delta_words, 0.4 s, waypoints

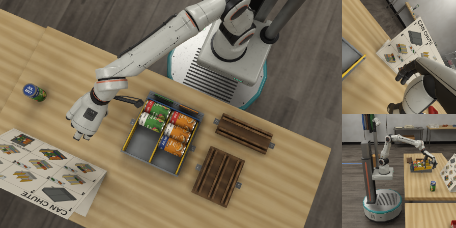R -283 1084 160, -27 94 19, -49 3 -87, 70, tips 21 21 177, 34 112 178, 9 112 178, -14 57 94, -31 55 84. Base. Camera 1220, 1 99 16, 100 -1 0

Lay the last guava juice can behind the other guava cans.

R left 126 down 6 away 55 tipaway 13 cw 2 tipleft 22 close 1t500501500i500500500m500500500r500501499l500500500
